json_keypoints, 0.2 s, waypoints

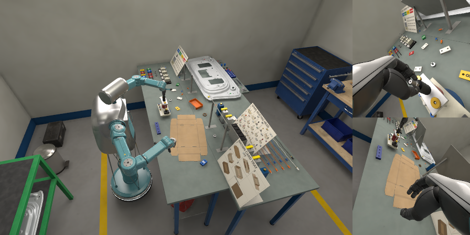R 413 -335 247, 0 0 -100, 62 78 0, 40, tips 15 19 124, 24 74 125, 7 74 125. L 504 402 205, 0 1 -100, -13 -99 -1, 13, tips 15 -32 124, 24 -60 125, 6 -59 124. Base. Camera 213 -1251 1466, 18 70 -69, 97 -25 0
{"right": {"points": [413.0, -335.1, 367.4, 394.0, -358.6, 247.4, 431.4, -311.8, 247.3], "thumb": [14.5, 19.1, 124.2], "index": [23.9, 74.1, 125.3], "middle": [6.7, 73.9, 124.8]}, "left": {"points": [503.9, 401.5, 324.6, 501.9, 386.1, 204.5, 506.2, 418.5, 204.8], "thumb": [15.3, -32.0, 123.6], "index": [23.9, -60.0, 124.7], "middle": [5.7, -59.4, 124.5]}, "base": [0.0, 0.0, 0.000]}

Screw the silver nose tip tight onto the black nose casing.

{"right": {"points": [413.0, -335.1, 367.5, 394.0, -358.6, 247.5, 431.5, -311.7, 247.4], "thumb": [14.7, 19.6, 124.2], "index": [23.9, 73.7, 125.3], "middle": [6.7, 73.6, 124.8]}, "left": {"points": [503.8, 401.5, 320.6, 502.7, 392.1, 200.6, 505.4, 412.5, 200.7], "thumb": [16.2, -39.6, 121.4], "index": [22.7, -57.5, 123.7], "middle": [6.5, -56.0, 123.2]}, "base": [-0.1, 0.0, 0.000]}
